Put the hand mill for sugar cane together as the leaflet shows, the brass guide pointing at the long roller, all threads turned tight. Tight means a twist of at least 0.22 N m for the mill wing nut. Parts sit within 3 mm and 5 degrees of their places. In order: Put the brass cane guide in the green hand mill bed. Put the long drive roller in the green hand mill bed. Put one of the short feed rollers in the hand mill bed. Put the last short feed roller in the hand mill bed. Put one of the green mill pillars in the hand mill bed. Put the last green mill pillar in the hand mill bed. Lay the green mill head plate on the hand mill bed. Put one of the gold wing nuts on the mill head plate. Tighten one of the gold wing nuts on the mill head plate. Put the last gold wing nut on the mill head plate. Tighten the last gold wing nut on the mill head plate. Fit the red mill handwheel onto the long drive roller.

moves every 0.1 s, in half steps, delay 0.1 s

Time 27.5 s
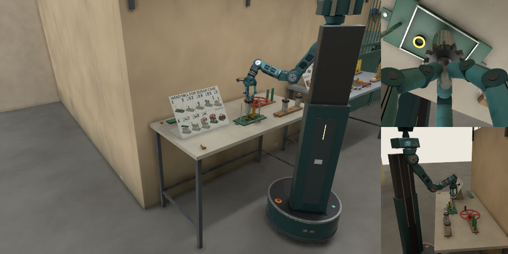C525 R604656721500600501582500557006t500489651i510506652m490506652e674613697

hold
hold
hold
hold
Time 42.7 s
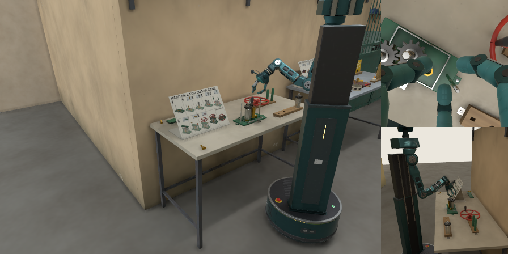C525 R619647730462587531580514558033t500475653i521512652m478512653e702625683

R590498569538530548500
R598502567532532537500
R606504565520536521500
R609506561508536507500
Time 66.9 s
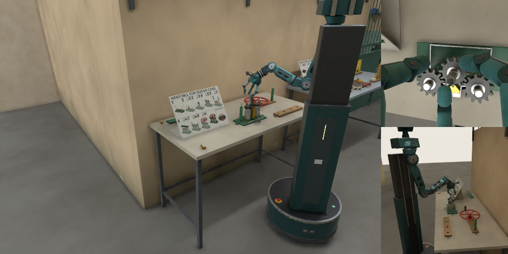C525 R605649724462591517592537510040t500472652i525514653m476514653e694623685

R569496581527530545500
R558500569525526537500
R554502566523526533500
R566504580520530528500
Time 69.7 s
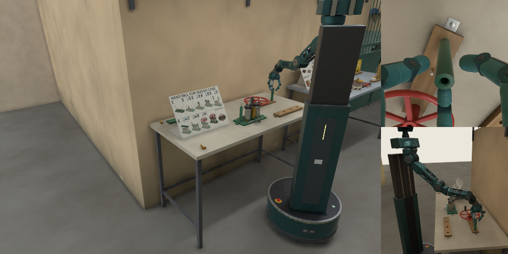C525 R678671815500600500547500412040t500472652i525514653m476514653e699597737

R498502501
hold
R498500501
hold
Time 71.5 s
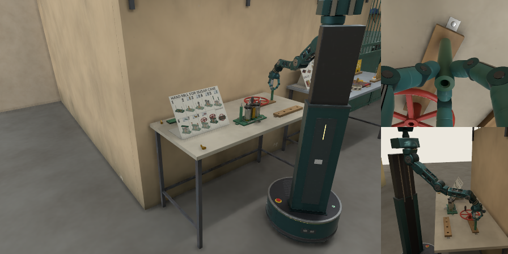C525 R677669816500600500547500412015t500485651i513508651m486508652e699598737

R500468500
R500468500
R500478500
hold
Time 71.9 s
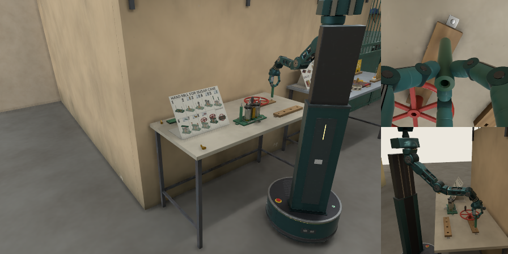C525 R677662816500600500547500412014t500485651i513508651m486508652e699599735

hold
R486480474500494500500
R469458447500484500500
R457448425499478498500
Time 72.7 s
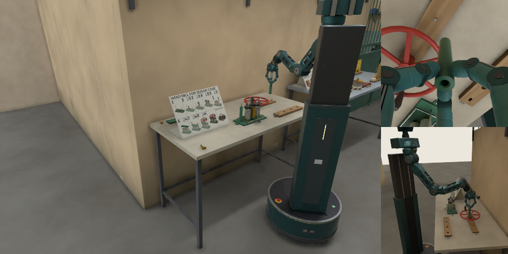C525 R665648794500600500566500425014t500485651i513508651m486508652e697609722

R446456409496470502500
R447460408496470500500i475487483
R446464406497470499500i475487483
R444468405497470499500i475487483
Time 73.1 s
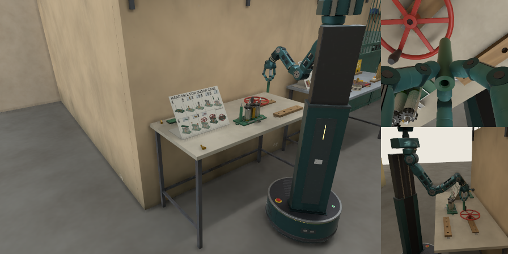C525 R654638775500600499581500442014t500485651i513508651m486508652e693614714

R443472404496470502500i475487483
R443476404496470502500i475487483
R443480404496470500500i475487483
R442486402497470499500i475488483
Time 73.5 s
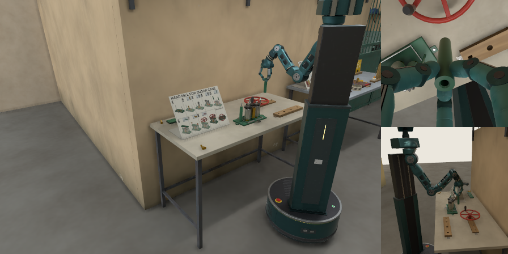C525 R642633754500600499592500461014t500485651i513508651m486508652e689616707

R443490404498472501500i475488483m528484479
R448496412498476501500i475488483
R456500424496482502500i475488483
R475500454496490502500i475488483
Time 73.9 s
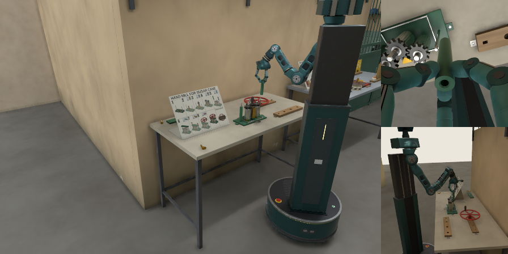C525 R630631734500600498598499480014t500485651i513508651m486508651e685617700

R492498486498496501500i475488483
Ri475488483
Rt500518490i475488483
Ri475488483
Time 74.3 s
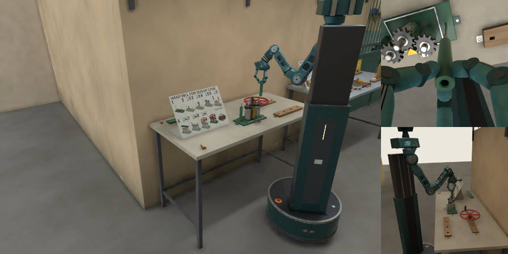C525 R628631730500600497598500483014t500485651i513508651m486508651e683617698

Ri475488483
Ri475488483
Ri475488483
Ri475488483
Ri475488483
Ri474488483
Ri474489483
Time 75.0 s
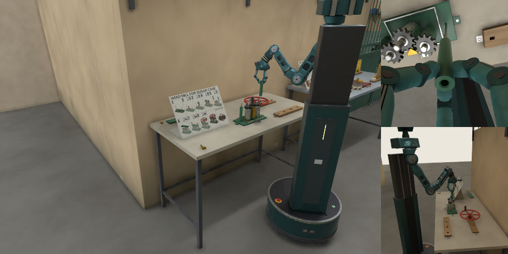C525 R628631730500600497598500482014t500485651i513508651m486508651e684617698

R501502497i474489483
R502508499i474489483
R502514499i474489483
R502516499i474489483
R500516500i474489483
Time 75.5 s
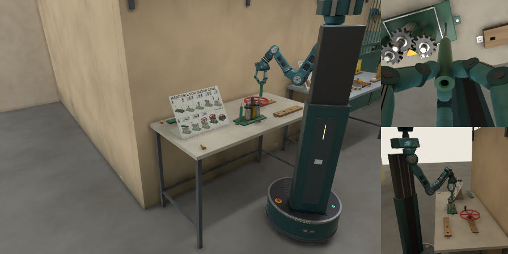C525 R628633730500600497598500482014t500485651i513508651m486508651e684618697

R500518500t499518490i474489483
R500514500t499518490i474489483
Rt499518490i474489483
Rt499518490i474489484
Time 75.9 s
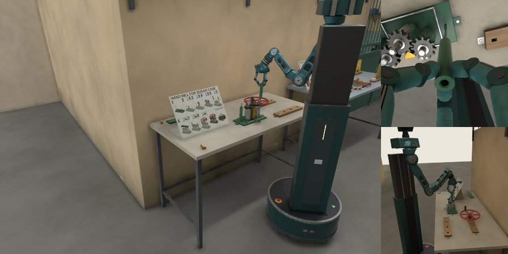C525 R628636730500600497598499482014t500485651i513508651m486508651e686619696

Rt499518490i474489484
Rt499518490i474489484
R500510500t499518490i474489483
R500530500t499518490i474489483
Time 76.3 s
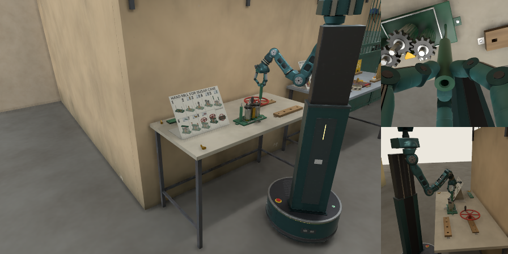C525 R628636730500600497598500482014t500485651i513508651m486508651e686619695

R502550499t499518490i474489483
R502566499t499518490i474489483m528484478
R500576500t499518490i474490483
R500578500t499518490i474490483
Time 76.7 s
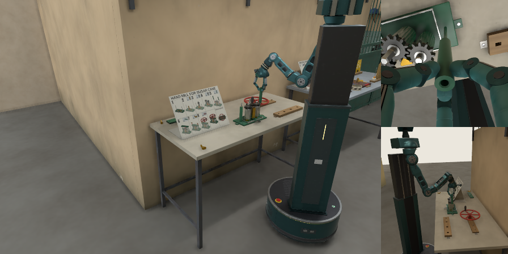C525 R628647730500600497598499483014t500485651i513508651m486508651e690621692

R500574500t499518490i474490483m528484479
R502568499t499518490i474490483
R500558500t499518490i474490483
R500546500t499518490i474490483
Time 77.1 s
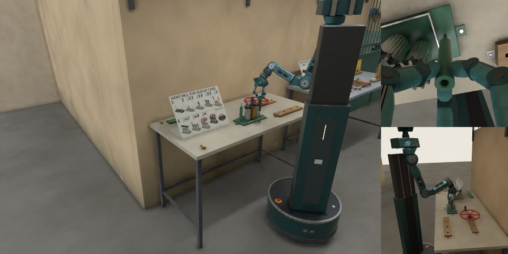C525 R628663730500600496598499483014t500485651i513508651m486508651e695623688

R500532500t499518490i474490483
R500524500t499518490i474490483
R500516500t499518490i474490483
Rt499518490i474490483
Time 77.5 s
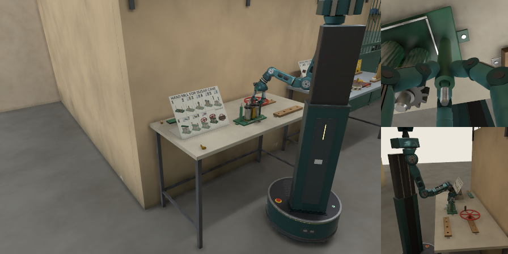C525 R628671730500600497598499483014t500485651i513508651m486508651e696623687

Rt499518490i474490483
Rt499518490i474490483
Rt499518490i474490483
Rt500509496i486495493m515491491
Rt500499500i499500500m501500500
Ri501500500m499500500
Rt500499500i501501500m499500500
Rt500499500i501501500m499501500
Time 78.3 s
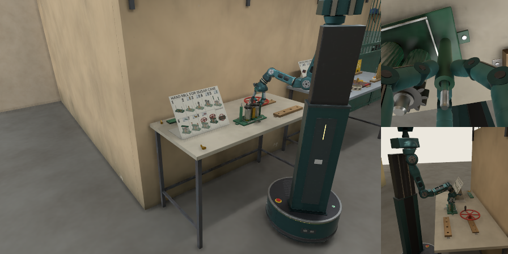C525 R628672730500600497598500482018t500483651i515509651m484509652e696623687

Rt500498500i502501500m499501500
Rt500493500i505503500m495503500
Rt500494501i505503501m495503500
Rt500495501
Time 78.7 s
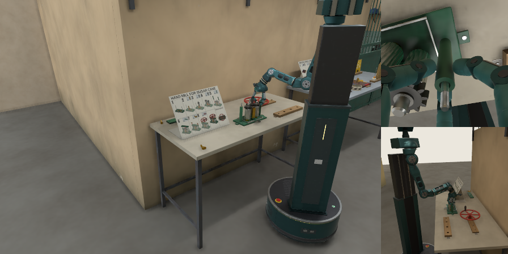C525 R628672730500600497598500482027t500478651i518511651m481511652e696623687

Ri503501501
hold
hold
R500478500t500494500i505503500m495503500
R502458499t500489500i510506500m490505500
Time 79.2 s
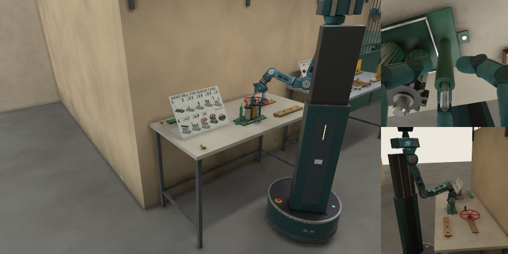C525 R628671730500600497598499483034t500475652i522512652m478513652e696623687

R500448500t500485500i514508500m487508500
R500448500501500502500t500483500i515509500m485509500
R502448495503498505500t500483500i516509500m484509500
R507452483505494513500t500483500i516509500m484509500
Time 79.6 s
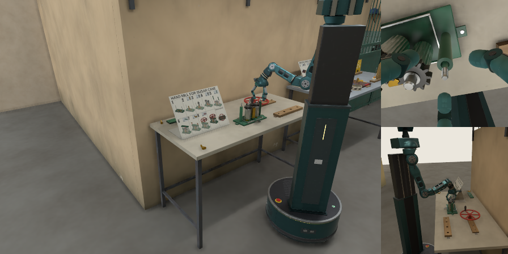C525 R628660730499600498598501483070t500456653i537521653m463521652e695623688

R519474451508486532500t500488500i512507500m488507500
R529498420514480551500t500493500
R534508404521476559500
R534510404524476560500
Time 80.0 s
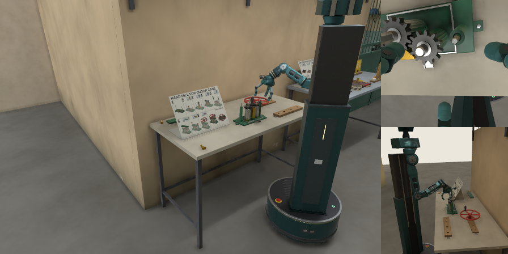C525 R632656718471596504596529495101t500441653i551529653m449529652e709625677

R529512416523482554500
R523512430520486546500
R520514437520488541500
R520514437519490540500
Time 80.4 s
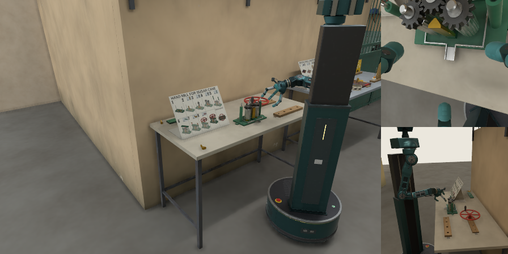C525 R637657701437577512578561515102t500441653i551530653m449530652e734620654

R522514436521490539500
R522512452516492530500
R512506480508498514500
R501502497
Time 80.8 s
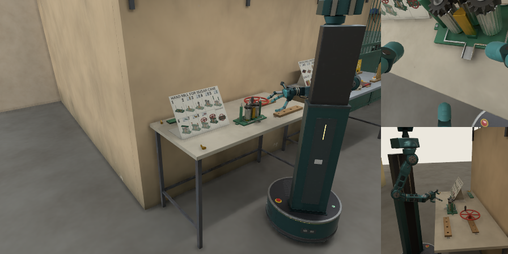C525 R641659689420558517560575528102t500441653i551530653m449530652e746614649

hold
hold
hold
B500500501
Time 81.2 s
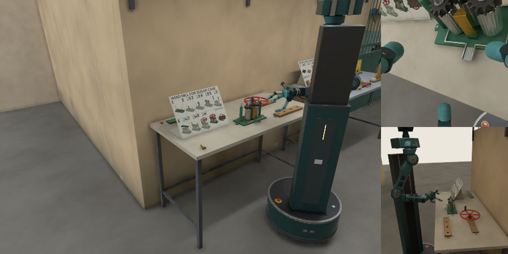C525 R640659690420558517560575528102t500441653i551530653m449530652e747614649

B497500505
B491500514
B484500522
R497500495 B478500527
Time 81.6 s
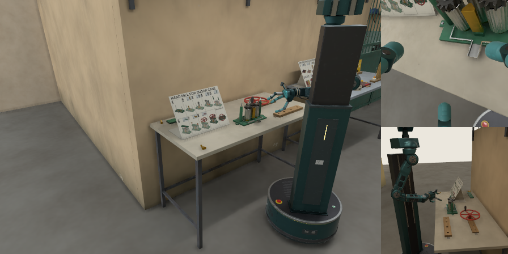C525 R639659685419558513559575530102t500441653i551530653m449530652e747614649

B472500533
B467499540
B463499549
B459499556
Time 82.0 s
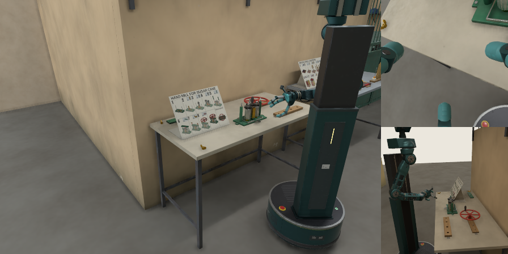C525 R634659662418558502554575538102t500441653i551530653m449530652e746614643

B455499562
B452498568
B450498574
R503498496 B449498577
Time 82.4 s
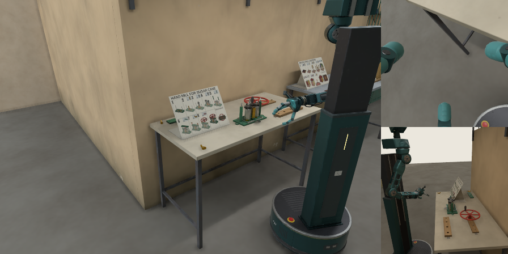C525 R632659626420558485545575549102t500441653i551530653m449530652e746614631

B448498579
B448497580
B450497579
R500500500 B452497575
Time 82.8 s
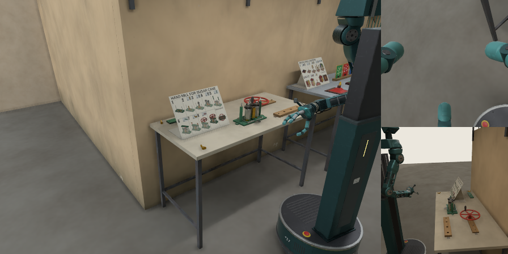C525 R640659586425558467532575558102t500441653i551530653m449530652e749614619

B454498571
B457498567
B461498562
B466498554
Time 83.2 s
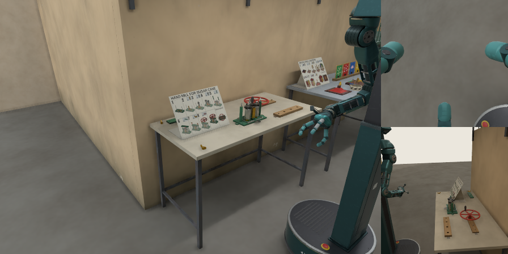C525 R654659554434558452519575563102t500441653i551530653m449530652e754614608

B471499545
B477499536
R497500504 B483500527
B489500518
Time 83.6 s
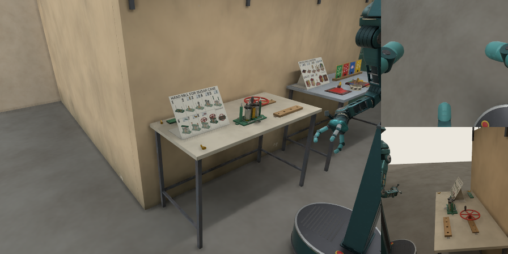C525 R666659536440558444511575565102t500441653i551530653m449530652e759614602

R497500504 B496500509
B501500507
B505500509
B509500515
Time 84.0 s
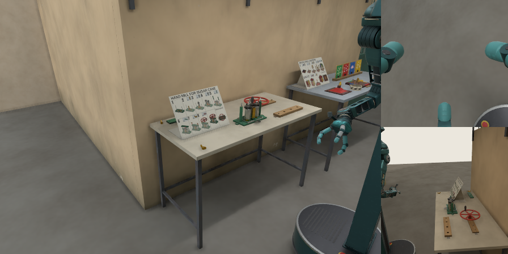C525 R668659533442558443509575566102t500441653i551530653m449530652e760614601

B513500521
B516500528
B520501533
B524501538
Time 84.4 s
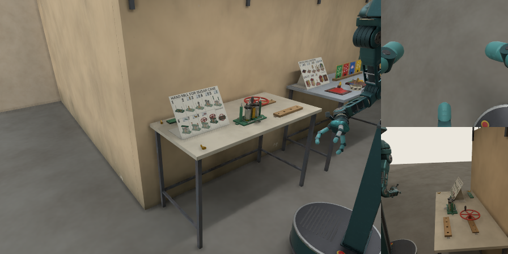C525 R666659533446558439505575566102t500441653i551530653m449530652e754614605

B527501542
R498500501 B530501547
B533502552
B536502558
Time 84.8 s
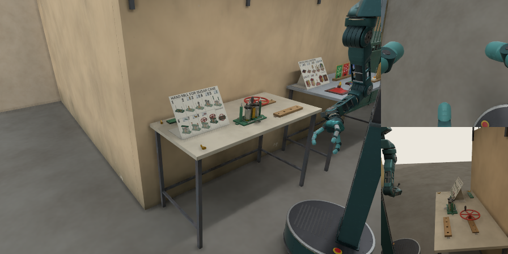C525 R662659533454558432497575566102t500441653i551530653m449530652e741614615

B539502561
R499500498 B542503565
B545503569
B546503571
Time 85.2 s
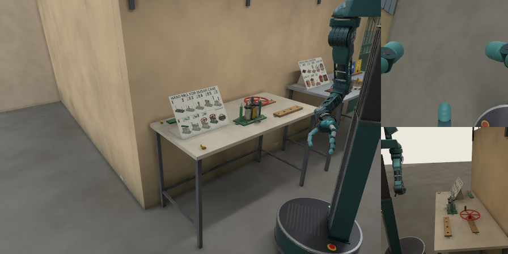C525 R657659531467558425484575564102t500441653i551530653m449530652e720614627

B549504574
R499500498500498500500 B550504578
B552504579
R499502498500500500500 B553504580
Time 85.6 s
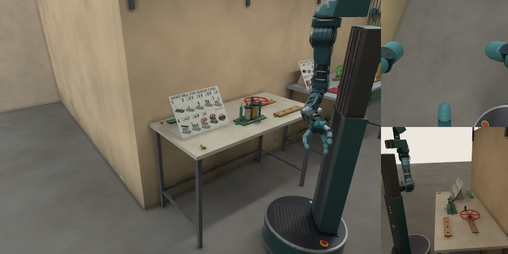C525 R651659529486557419470575559102t500441653i551530653m449530652e692614635

B555505583
B555505584
B556505584
B556505583
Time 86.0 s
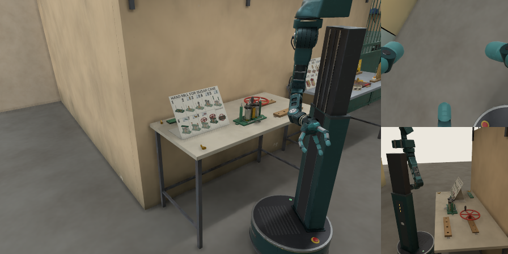C525 R646659524507557418456575549102t500441653i551530653m449530652e658614637

B557505584
B556505584
B555505584
B555505582
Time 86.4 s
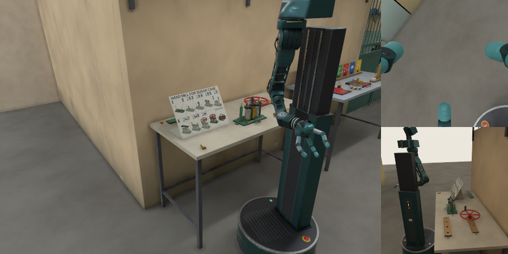C525 R641659517527557423445575536102t500441653i551530653m449530652e624614630

B554505580
B553505579
B551505577
B550504573
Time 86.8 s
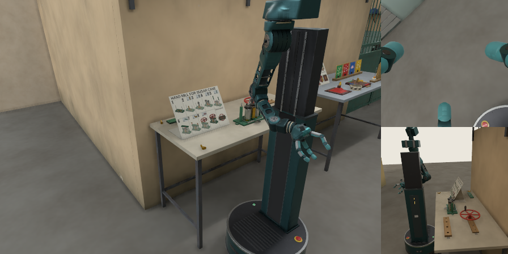C525 R639659510546557432438575521102t500441653i551530653m449530652e594614616

B548504571
B545504569
B543504565
B541503559
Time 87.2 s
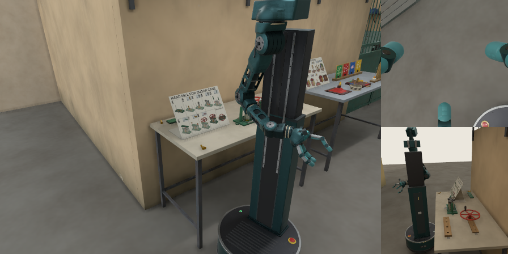C525 R638659504560557444434575507102t500441653i551530653m449530652e571614596

B538503554
R500500500 B535503550
B532502545
B529502539
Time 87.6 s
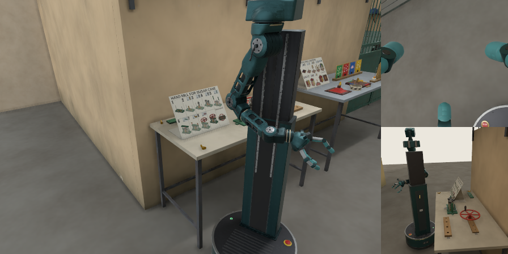C525 R639659499569557455434575495102t500441653i551530653m449530652e556614577

B525502535
B522501529
B519501523
B515501519
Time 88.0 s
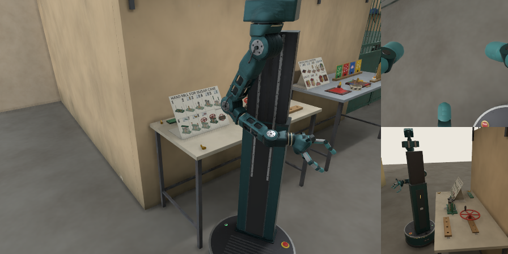C525 R639659495573557463435575488102t500441653i551530653m449530652e548614563

B511501515
R500500500 B508501510
B504501506
B501501501
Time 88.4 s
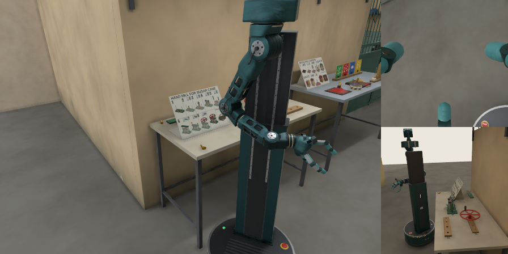C525 R639659493575557466436575485102t500441653i551530653m449530652e545614556

B502501498
B505501495
B507501489
B510501482
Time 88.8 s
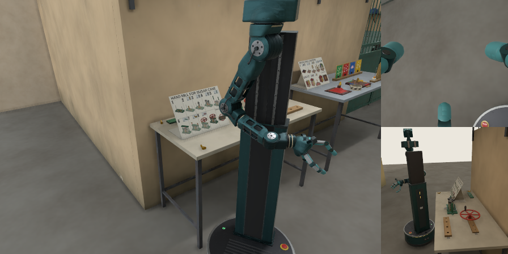C525 R639659492574557465435575486102t500441653i551530653m449530652e545614556

B513501477
B516500471
B518500465
R499500498500502500500 B521500460
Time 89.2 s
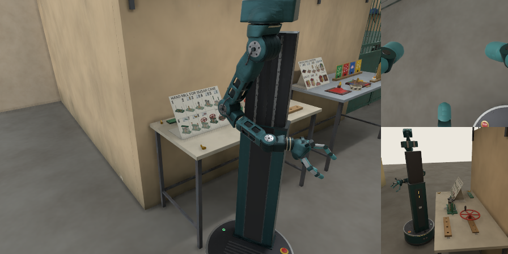C525 R633659483572557461435575490102t500441653i551530653m449530652e543614553

B523499455
B526499449
B528499446
B530498442
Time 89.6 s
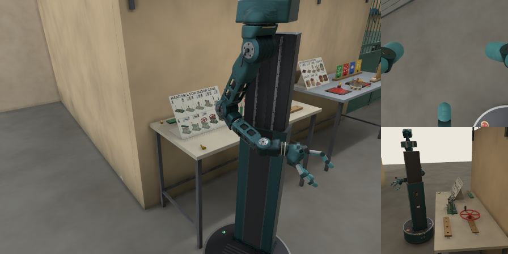C525 R622659469567557453434575497102t500441653i551530653m449530652e539614547

B533497436
B535497435
B537497434
B539496432
